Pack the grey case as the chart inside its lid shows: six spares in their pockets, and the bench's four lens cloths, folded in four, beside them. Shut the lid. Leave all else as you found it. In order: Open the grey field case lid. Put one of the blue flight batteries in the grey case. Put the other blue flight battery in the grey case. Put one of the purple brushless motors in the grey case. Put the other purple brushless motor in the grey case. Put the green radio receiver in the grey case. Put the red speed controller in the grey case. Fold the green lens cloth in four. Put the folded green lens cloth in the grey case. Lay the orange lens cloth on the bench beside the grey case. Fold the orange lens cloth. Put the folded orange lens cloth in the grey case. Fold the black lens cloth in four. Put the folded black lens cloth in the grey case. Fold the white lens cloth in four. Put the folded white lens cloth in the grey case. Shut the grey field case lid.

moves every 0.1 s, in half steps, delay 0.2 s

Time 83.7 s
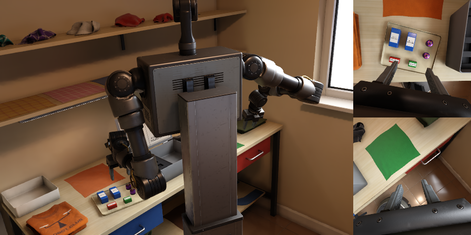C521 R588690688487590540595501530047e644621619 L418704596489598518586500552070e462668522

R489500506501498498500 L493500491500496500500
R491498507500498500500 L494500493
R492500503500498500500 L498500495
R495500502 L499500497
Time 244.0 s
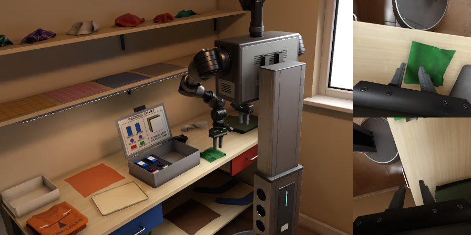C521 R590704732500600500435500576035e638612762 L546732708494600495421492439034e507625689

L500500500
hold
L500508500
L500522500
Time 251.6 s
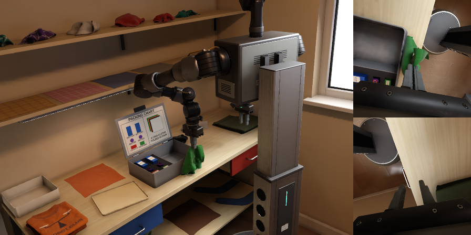C521 R590704732500600500436500577035e638613762 L508703657500600500569499427002e451611655

L455528548
L461530544
L466532540
L464532539
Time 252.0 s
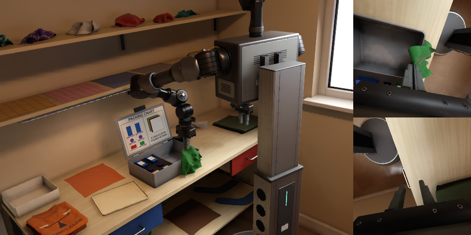C521 R590704732500600500436500577035e638613762 L498708667500600499568499427002e447610649

L463532541
L462528543
L460526542
L460526542e506500511
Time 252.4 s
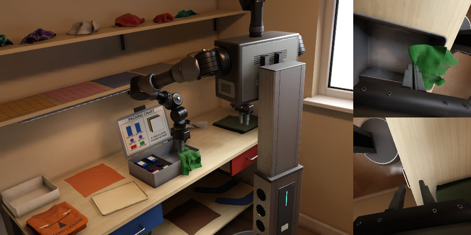C521 R590704732500600500436500577035e638613762 L491715675500600499568499427003e447611648

L462528543
L462530543
L464536539
L469540532
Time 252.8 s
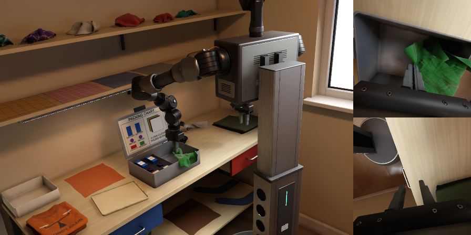C521 R590704732500600500436500577035e638613762 L482721684500600500568499427002e448612650

L480548522
L487552514
L493536506
hold
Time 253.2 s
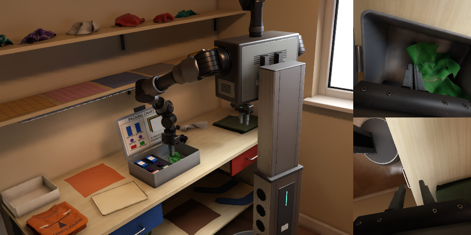C521 R590704732500600500436500577035e638613762 L477730690501600500568499427002e452616653

hold
hold
hold
L508464491
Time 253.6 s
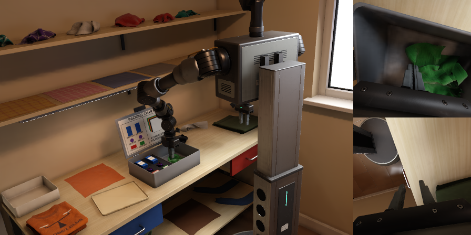C521 R590704732500600500436500577035e638613762 L476733691500600500568500427002e454619654

L517426481500502500500e468452489
L519408476500504500500e462440486
L520410474500506500500e470444489
R500498500 L521408476500508500500
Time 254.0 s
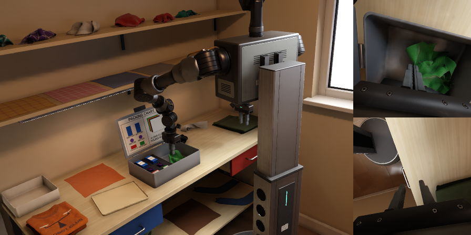C521 R590704732500600500436500577035e638613762 L478723689500600500568500426002e450615652

L520406478500510500500
L520402478498516499500
L523396482498524499500
L526394485498526499500e489426511
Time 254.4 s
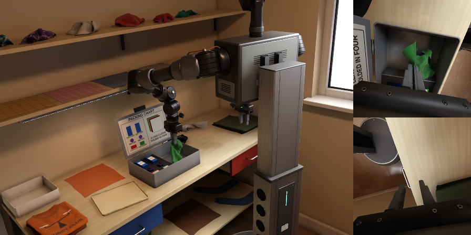C521 R590704732500600500436500577035e638613762 L482704684500600501563501422002e444603649

L527396483498526499500
L530404485497526501500
L532416485499526502500e510430528
L538434488500522500500e516430535
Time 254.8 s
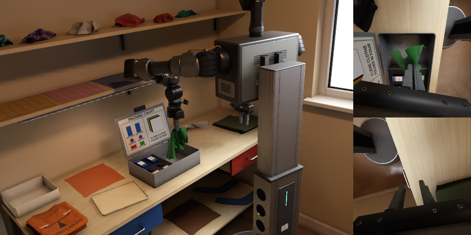C521 R590704732500600500436500577035e638613762 L488683680500600500548500412002e442589650

L542450488498518499500e521444537
L560464493
L574472499498504499500
L590474508e572462592
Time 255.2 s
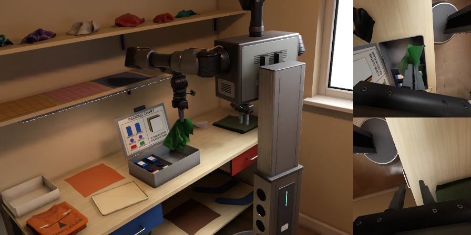C521 R590704732500600500436500577035e638612762 L496670678500600500534500406002e444576656

L600478515e593454603
L607482515
L609488514
L602494511500496500500
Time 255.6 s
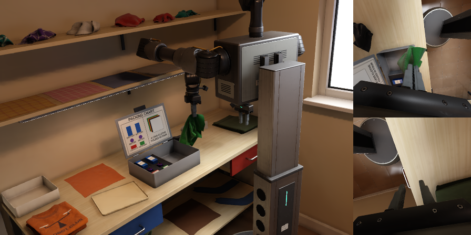C521 R590704732500600500436500577035e638613762 L515665680500600500533500406002e458569674

L594500510500492500500
L590508508501490498500
L591516506501488498500
L591524506500488500500
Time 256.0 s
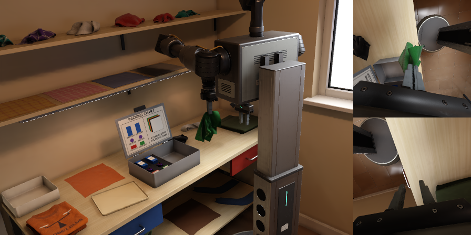C521 R590704732500600500436500577035e638613762 L536664682499600500537500407002e481568691

L591528506500488500500e599530533
L591534506501486498500e596534526
L585536506501488498500e590536519
L553524503500492500500
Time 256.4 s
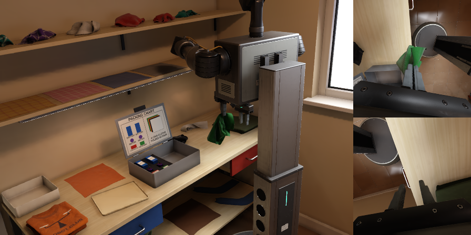C521 R590704732500600500436500577035e638613762 L555669684500600500545500411002e501573700

hold
L498502499501500498500
L496500498
hold
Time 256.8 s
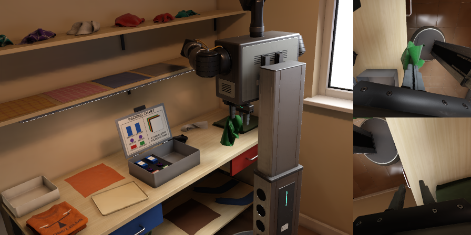C521 R590704732500600500436500577035e638613762 L564673685499600500550500413002e513578703

hold
hold
hold
hold
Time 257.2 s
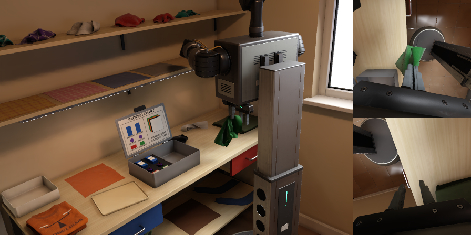C521 R590704732500600500436500577035e638613762 L564674685500600500549500413002e513578703

hold
hold
hold
hold
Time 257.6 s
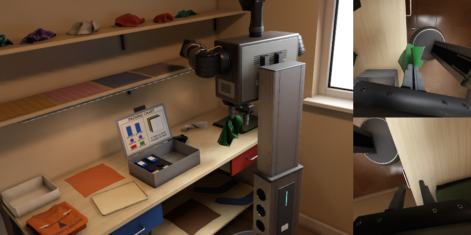C521 R590704732500600500436500577035e638613762 L564673685500600500549500413002e513578703

hold
hold
hold
hold
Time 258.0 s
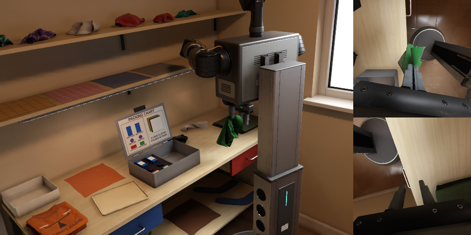C521 R590704732500600500436500577035e638613762 L564673685500600500549500413002e513578703

hold
hold
hold
hold
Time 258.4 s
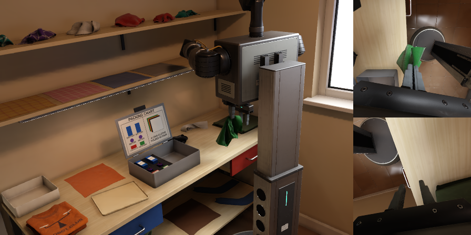C521 R590704732500600500436500577035e638613762 L564673685500600500549500413002e513578703

hold
hold
hold
hold
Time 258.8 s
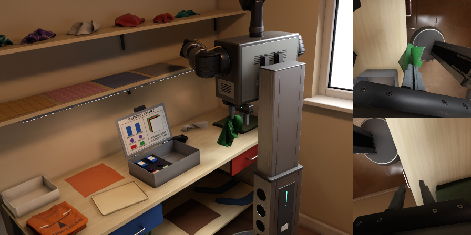C521 R590704732500600500436500577035e638613762 L564673685500600500549500413002e513578703

hold
hold
hold
hold
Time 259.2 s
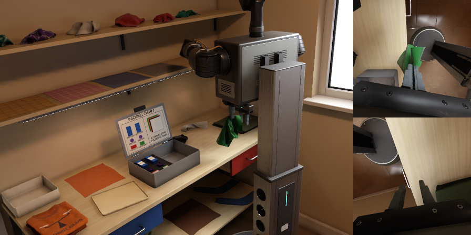C521 R590704732500600500436500577035e638613762 L564673685500600500549500413002e513578703

hold
hold
hold
hold
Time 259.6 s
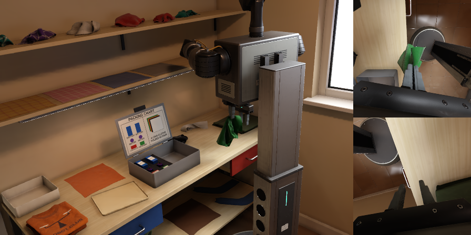C521 R590704732500600500436500577035e638613762 L564673685500600500549500413002e513578703

hold
hold
hold
hold
